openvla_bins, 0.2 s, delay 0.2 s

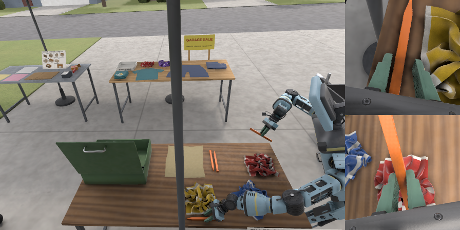R 664 143 1559, -53 81 25, -12 -36 92, 13. L 209 627 1285, -61 65 46, 4 -55 83, 32. Base. Camera 1265, -5 -83 -56

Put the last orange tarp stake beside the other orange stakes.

128 128 128 128 128 128 19 128 128 128 129 128 128 6 128 128 128
